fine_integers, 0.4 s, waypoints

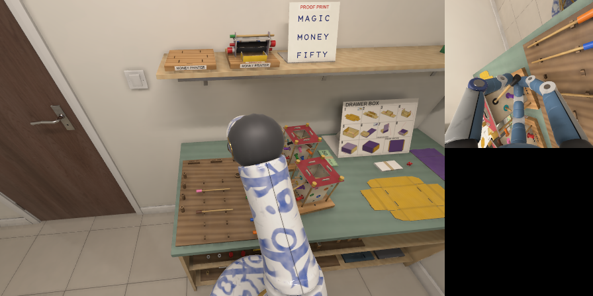R 420 -75 942, -34 -62 -70, 67 36 -65, 6, tips 0 -20 146, 6 3 146, -5 3 146. Base. Head -2 43. Camera 23 149 1563, 73 -2 -68, -3 -100 0
42028,-7511,94246,-12856,-25703,11961,614,0,-2029,14631,620,333,14580,-530,254,14560,0,0,0,-286,7534

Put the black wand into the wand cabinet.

42556,-8705,94235,-12850,-25724,11975,0,0,-1180,14295,-407,-261,13962,483,-253,13947,1,-4,-1,-299,7531
